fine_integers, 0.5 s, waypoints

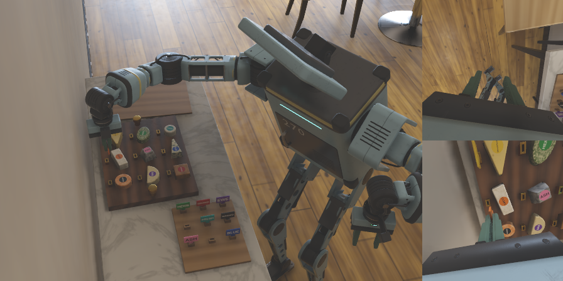R 584 -492 116, 0 1 -100, -89 46 0, 3. L 328 391 182, 0 0 -100, 59 -80 0, 48. Base. Camera 1306 750 1441, -52 -52 -68, -72 70 1
58405,-49225,11624,-16279,26864,91,300,32820,39132,18206,-29823,-9803,-16,4791,0,0,0

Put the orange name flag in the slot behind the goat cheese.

58523,-50881,10315,-15603,27308,-23,0,32823,39158,18184,-29822,-9802,-8,4791,-4,-9,1
